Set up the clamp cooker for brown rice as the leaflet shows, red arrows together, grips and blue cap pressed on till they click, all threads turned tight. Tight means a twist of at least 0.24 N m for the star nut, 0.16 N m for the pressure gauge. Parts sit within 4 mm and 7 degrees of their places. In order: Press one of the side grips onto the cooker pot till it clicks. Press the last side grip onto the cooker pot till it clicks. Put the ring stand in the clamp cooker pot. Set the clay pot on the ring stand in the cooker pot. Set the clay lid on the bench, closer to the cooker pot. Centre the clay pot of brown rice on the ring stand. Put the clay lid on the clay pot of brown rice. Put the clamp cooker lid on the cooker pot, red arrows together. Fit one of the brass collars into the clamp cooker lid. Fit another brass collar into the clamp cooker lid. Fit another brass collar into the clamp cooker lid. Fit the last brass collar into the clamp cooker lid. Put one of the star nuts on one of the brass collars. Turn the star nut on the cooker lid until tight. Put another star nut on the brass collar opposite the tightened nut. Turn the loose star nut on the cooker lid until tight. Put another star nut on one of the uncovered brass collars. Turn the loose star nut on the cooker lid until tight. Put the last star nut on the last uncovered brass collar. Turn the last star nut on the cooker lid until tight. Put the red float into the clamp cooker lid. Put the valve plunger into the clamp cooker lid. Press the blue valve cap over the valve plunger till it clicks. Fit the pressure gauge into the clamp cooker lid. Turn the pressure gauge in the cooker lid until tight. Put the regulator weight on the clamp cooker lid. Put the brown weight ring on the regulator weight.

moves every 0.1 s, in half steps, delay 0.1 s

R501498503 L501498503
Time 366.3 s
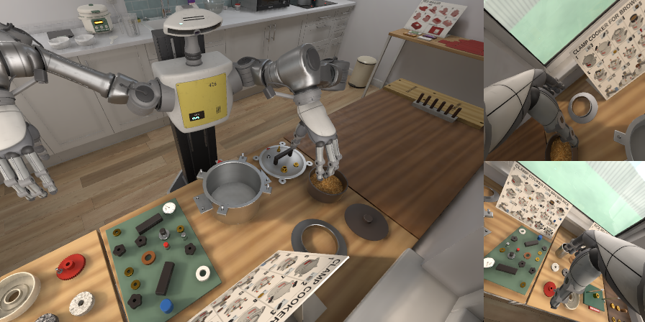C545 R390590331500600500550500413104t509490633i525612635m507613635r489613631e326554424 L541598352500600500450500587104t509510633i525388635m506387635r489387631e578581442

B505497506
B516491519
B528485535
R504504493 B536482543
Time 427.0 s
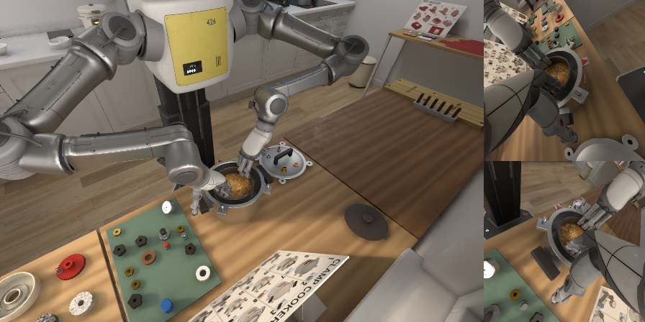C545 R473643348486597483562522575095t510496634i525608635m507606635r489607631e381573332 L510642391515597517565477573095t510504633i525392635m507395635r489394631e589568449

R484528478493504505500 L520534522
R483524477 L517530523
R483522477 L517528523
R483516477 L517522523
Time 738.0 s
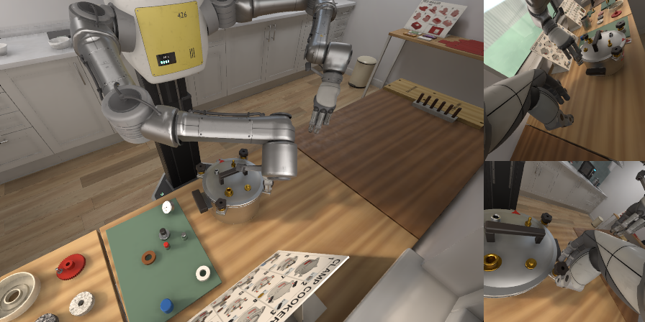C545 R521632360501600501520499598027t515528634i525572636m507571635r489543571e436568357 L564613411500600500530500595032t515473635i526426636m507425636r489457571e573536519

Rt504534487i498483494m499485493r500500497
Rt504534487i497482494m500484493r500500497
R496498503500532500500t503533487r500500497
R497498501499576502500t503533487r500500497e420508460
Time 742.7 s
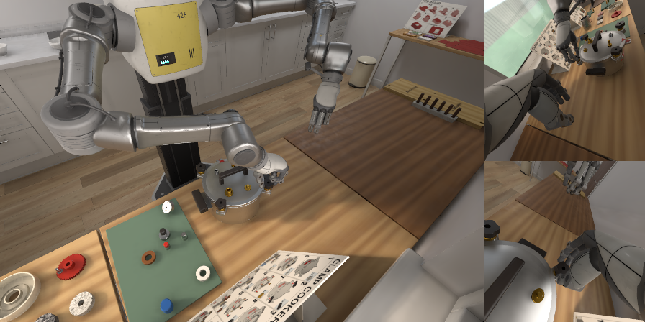C545 R520632361500600501591500542024t515529634i527568635m508571635r489547560e412567346 L564613411500600500530500595032t515473635i526426636m507425636r489457571e573536519

Rt504533487
Rt504533488m499483493
Rt502517495i498492498m500491497
Rt500499500i500499500m501500500
Ri500501500
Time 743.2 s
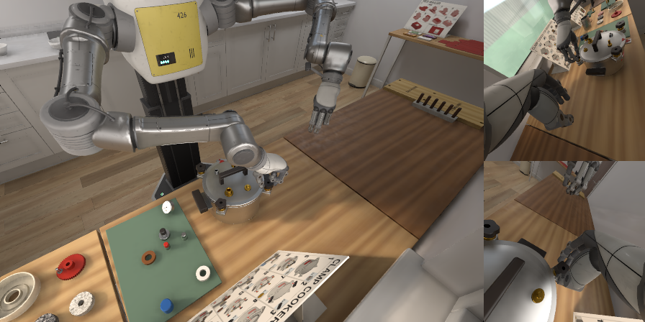C545 R520632361501600500591499541026t515528634i528569635m507571636r489547560e411567345 L564613411500600500530500595032t515473635i526426636m507425636r489457571e573536519

Rm500501500
R497498501t500501500i500501500m500501500
Rt500500499i500501500m500502500
Rt499496500i500505500m500505500
R497498501t499494500i499509500m500506500r500498505
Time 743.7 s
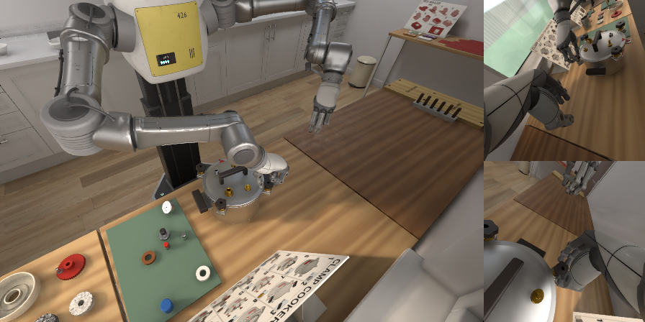C545 R521632360501600500591499541030t515526634i528571635m507573636r489547560e411567345 L564614411500600500530500595032t515473635i526426636m507425636r489457571e573536519

Rt499495500i498508500
Rt500499500i498504500r500499506
Ri499500500r500499506
Rr500499505
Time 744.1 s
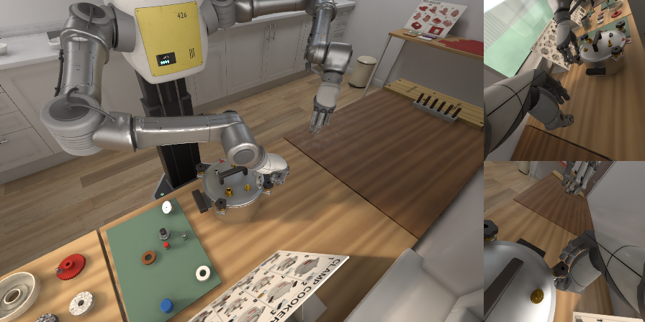C545 R521632360501600500591499541042t514521634i526580635m507579636r489545565e411567345 L564614411500600500530500595032t515473635i526426636m507425636r489457571e573536519

Rr500498504
Rr500499502
hold
hold
R496476500
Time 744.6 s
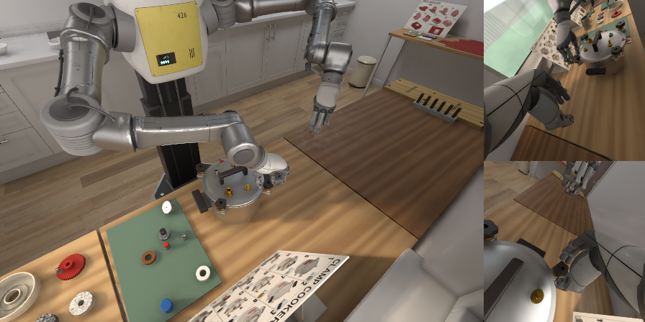C545 R521632360501600500591499541040t514522634i526579635m507579636r489543571e411567345 L564613411500600500530500595032t515473635i526426636m507425636r489457571e573536519

R490456497t500501500i500498500m500497500
R465452486t501505500i500495500m500494500
R432462471i500495500e442472481
R407480457i500495500m500496500e420476480
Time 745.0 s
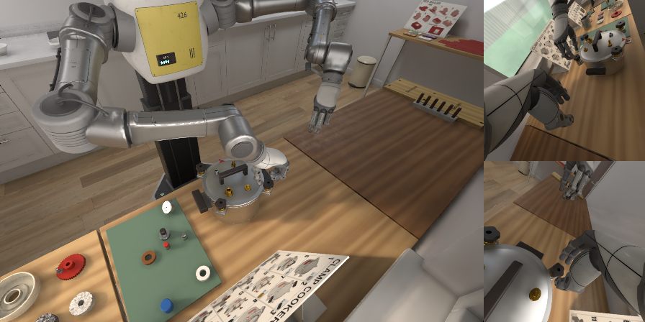C545 R518626359501600500591499541036t514524634i526577635m507576636r489543571e408564344 L564614411500600500530500595032t515473635i526426636m507425636r489457571e573536519

R397492452t501503500e411482484
R393500450t500506499i499497499m500496499
R393500450t500499500i500499500m500499500
R392500452501500503500t500499500m500499500
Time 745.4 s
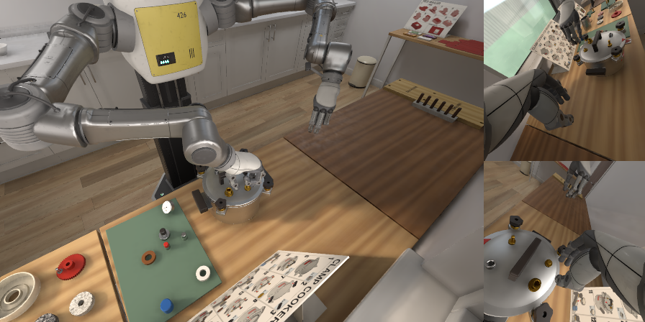C545 R496623349501600500591499541024t515530634i525571635m507571635r489543571e383559340 L564613411500600500530500595032t515473635i526426636m507425636r489457571e573536519

R392504452t500507499i500496500m499497499r500500499
R395512451t500500501i500501500m500501500r500500501
R397526454t500500501i500501500e426490511
R404542456r500500501
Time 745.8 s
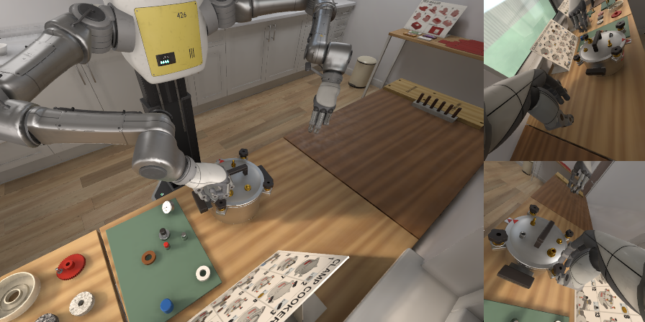C545 R474625339501600500591499541022t515532634i525570635m507570635r489543571e365556342 L564613411500600500530500595032t515473635i526426636m507425636r489457571e573536519

R409556458t500499500m500501500
R414566461
R416570462
R419568464
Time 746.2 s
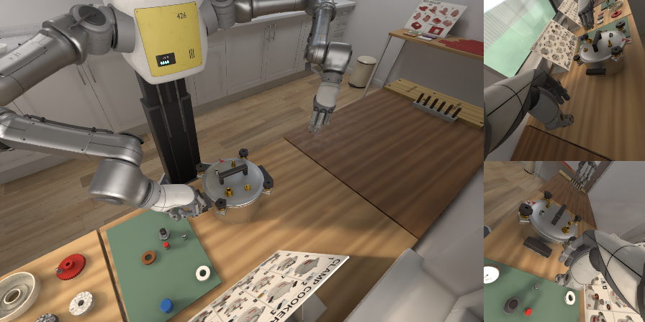C545 R456637330500600500591499541026t515530634i526571635m507572635r489543572e354560346 L564613411500600500530500595032t515473635i526426636m507425636r489457571e573536519

R427564468
R447554476
R468542488e501514503
R486524497e507508499
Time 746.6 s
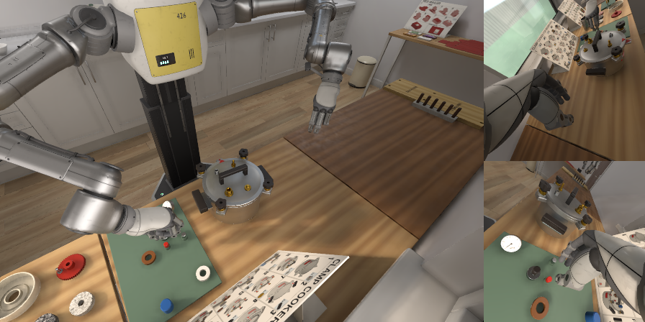C545 R442650324501600501591499541026t515530634i526571635m507572635r489543572e350564348 L564613411500600500530500595032t515473635i526426636m507425636r489457571e573536519

hold
hold
hold
hold
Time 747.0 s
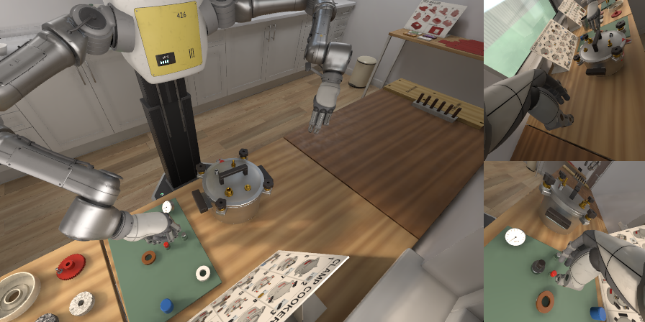C545 R441652324500600500591500541026t515530634i526571635m507572635r489543572e350564348 L564613411500600500530500595032t515473635i526426636m507425636r489457571e573536519

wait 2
R501498503
hold
R501496503
hold
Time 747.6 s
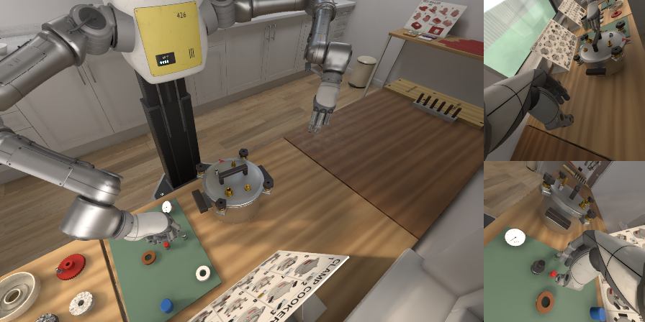C545 R442652324500600500591500540026t515530634i526571635m507572635r489543572e350564348 L564613411500600500530500595032t515473635i526426636m507425636r489457571e573536519

hold
R499518502
R499538502
R499550502
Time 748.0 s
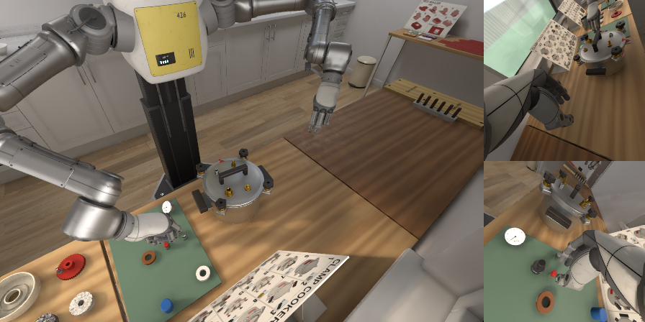C545 R442654324500600500591500541026t515530634i526571635m507572635r489543572e350565348 L564613411500600500530500595032t515473635i526426636m507425636r489457571e573536519

R499544502t500502500i500499500m500498500
R499528502t501505500i500495500m500495500
R498512504t501505500
Rt501505500i500495500m500495500
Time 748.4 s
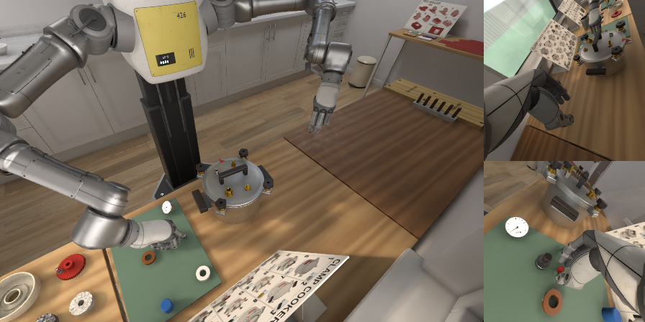C545 R442662324500600500591500541018t516533634i526568635m507568635r489543572e352571349 L564613411500600500530500595032t515473635i526426636m507425636r489457571e573536519

Rt501504500i500495500m500495500
Rt501504500i500495500m500495500
Rt501504500i500495500m500495500
Rt501504500i500495500m500495500
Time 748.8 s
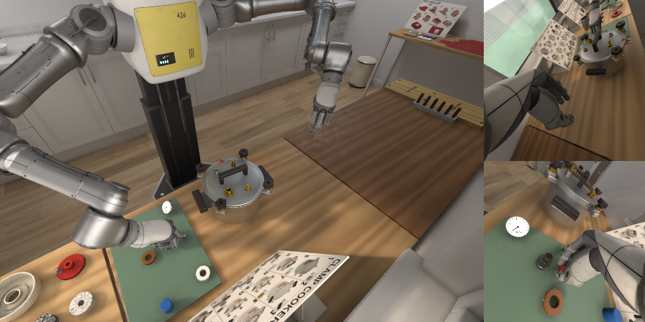C545 R442662324500600500591500541008t516538634i526562635m507563636r489543572e352571349 L564613411500600500530500595032t515473635i526426636m507425636r489457571e573536519

Rt500499500i500495500m500500499
R499490502i500494500
R499484502t501506498i499499499m500497498r500500499
R500478500t501512497i499498498m500494499r500500497
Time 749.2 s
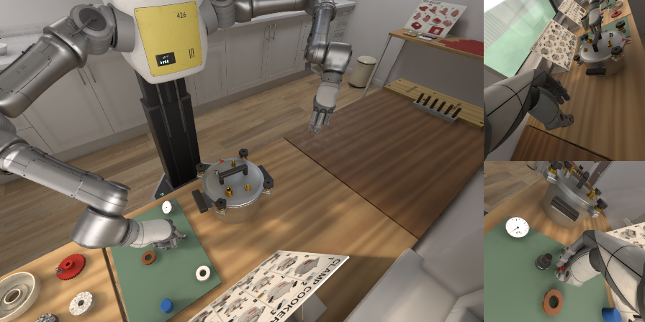C545 R442661324500600500591500541008t516536635i526558636m507562635r489543572e352571349 L564613411500600500530500595032t515473635i526426636m507425636r489457571e573536519

R501474503t501512497
R504464509t501510498r500500497
R512454520t501508498i499497499m499494497r500500497
R528444542t501508498m499493497r500500497e505468491
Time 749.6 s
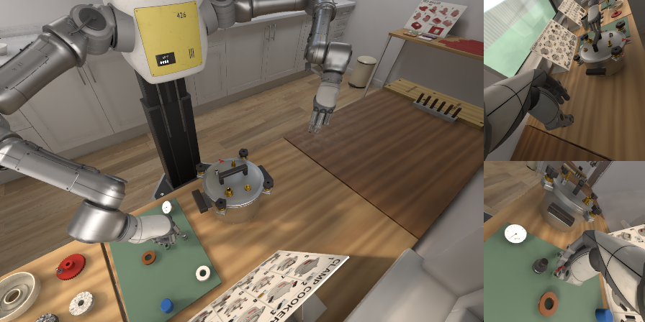C545 R443654325500600500591500540005t517539635i526559635m507562636r489543568e350566348 L564613411500600500530500595032t515473635i526426636m507425636r489457571e573536519

R541440563500498500500t501509497r500500497
R550440576500496500500t501509497i499496499r500500497
R552440577500496500500t501511497m500493497r500501497
R552440577501496498500t501512496i499495498m499492496r500501497
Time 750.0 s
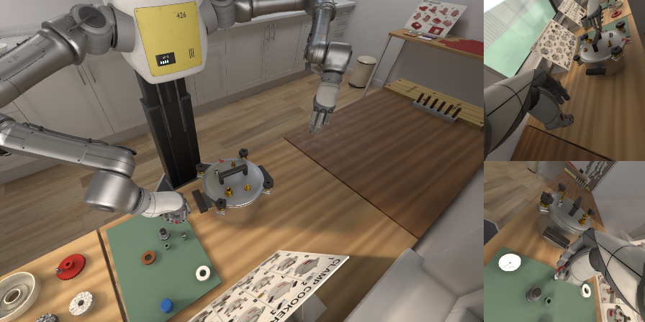C545 R453642339500600500591501542005t517539634i525559635m507562636r489544564e352560347 L564613411500600500530500595032t515473635i526426636m507425636r489457571e573536519

R552440577501496498500t501512496
R552440577t501511496r500501498
R554440578503496499500t501511497i499496499e542488486
R554442578t500511497r500501499
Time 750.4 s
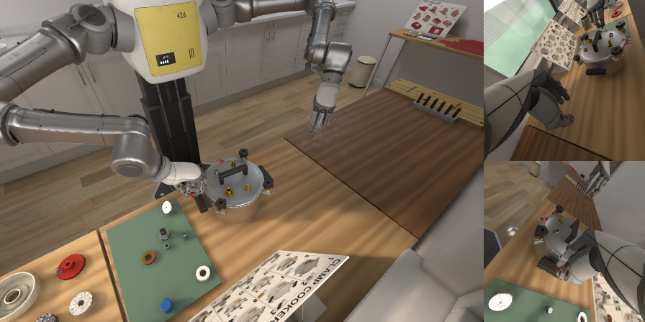C545 R464630355500600500590500544004t517540634i525558635m506561635r489545561e357557344 L564613411500600500530500595032t515473635i526426636m507425636r489457571e573536519

R554446578500496500500t500511497r500502499
R553458580500496500500t500511496
R552474577t500511496
R537496558501498498500t500511496
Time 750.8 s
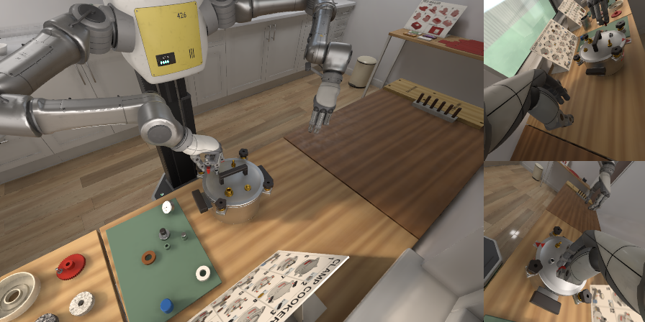C545 R476621371500600500589500546004t517540634i525558635m506561635r489547560e369558342 L564613411500600500530500595032t515473635i526426636m507425636r489457571e573536519

R521512536t500511496
R508512515t500511496m500492496
Rt500511496
R497500501t500511497
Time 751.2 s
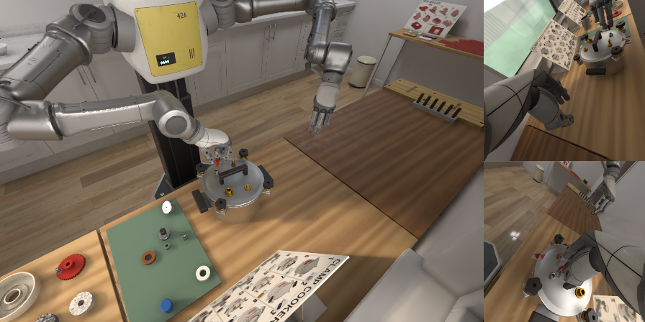C545 R479623375500600500588500547004t517539634i525558635m506561635r489547560e372562342 L564613411500600500530500595032t515473635i526426636m507425636r489457571e573536519

Rt499511497i499497499
R497502501t499511497
R496514500t499511497
R496530500t499511496
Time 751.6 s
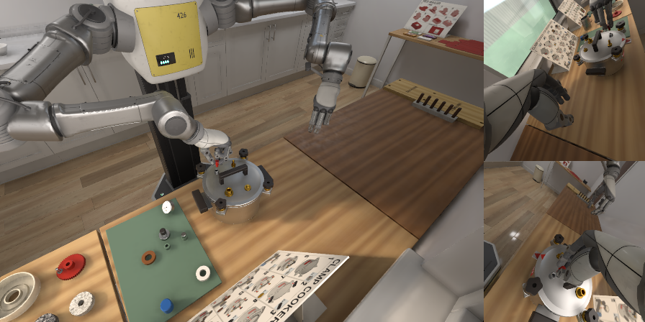C545 R479624375500600500588500547004t517539634i525558635m506561635r489547560e372562342 L564613411500600500530500595032t515473635i526426636m507425636r489457571e573536519

R496538500t499511496
R496536500t499511496
R496522503t499511497
Rt499511497
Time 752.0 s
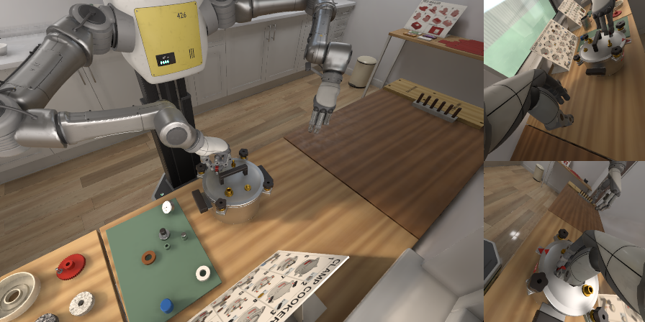C545 R478631375500600501588500547004t517539634i525558635m506561635r489547560e372566343 L564613411500600500530500595032t515473635i526426636m507425636r489457571e573536519

Rt499511497
Rt499511497
Rt499509497i500498499m500495497
Rt500503499i500499500m500498499
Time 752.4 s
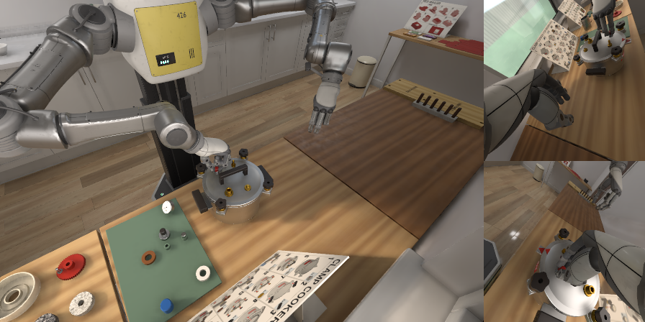C545 R478631375500600500588500547004t517538635i525558635m506560635r489547560e372567343 L564613411500600500530500595032t515473635i526426636m507425636r489457571e573536519

R500498500t500500499i500501500m500501500
Rt500499500
Ri500502500m500501500
Rt500499500m500501500
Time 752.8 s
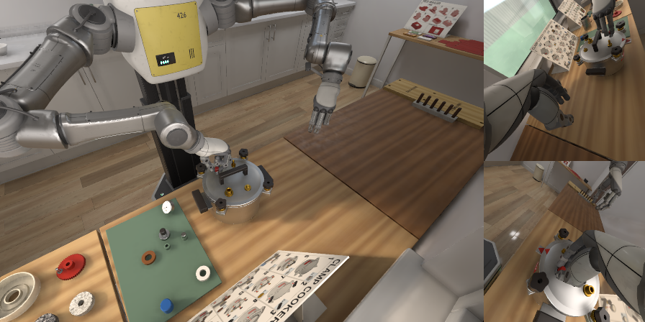C545 R478631375500600500588500547008t516536635i525559635m506562635r489547560e372567343 L564614411500600500530500595032t515473635i526426636m507425636r489457571e573536519

Rt500498500i500504500m500504500
Rt499494500i500509500m500507500r500499503
Rt499493499i500509500m500507500r500497506
R496498503t499497499i500507500r500497507
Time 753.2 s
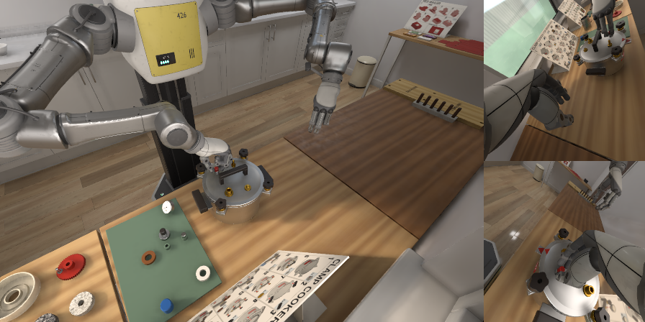C545 R478631375500600500588499547020t515531634i525567635m506568635r489546563e372567343 L564613411500600500530500595032t515473635i526426636m507425636r489457571e573536519

Rr500498507
Rt500501500r500499505
R497500501m501501500
Rr500500502
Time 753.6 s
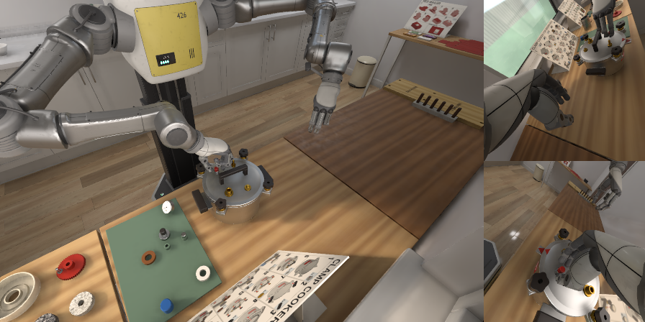C545 R478631375500600500588499547023t515531634i525570635m506570635r489543570e372567343 L564613411500600500530500595032t515473635i526426636m507425636r489457571e573536519

hold
R497488501
R497470501
R490452488t500499500i500501500m500501500
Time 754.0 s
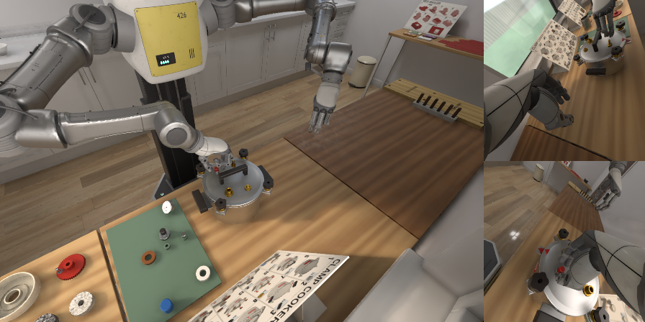C545 R478629375500600500588499547023t515531634i525570635m507571635r489543571e372565342 L564613411500600500530500595032t515473635i526426636m507425636r489457571e573536519

R479440471
R469450447500502500500
R458484430500504500500
R454520421500504500500e458480507
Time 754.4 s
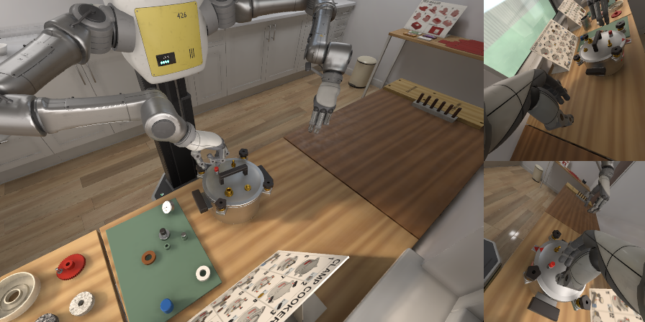C545 R473620365501600500589499546025t515530634i525571635m507571635r489543571e364556342 L564613411500600500530500595032t515473635i526426636m507425636r489457571e573536519

R454544421499504502500
R456554425499504502500
R457560427500504500500
R459560428500504500500
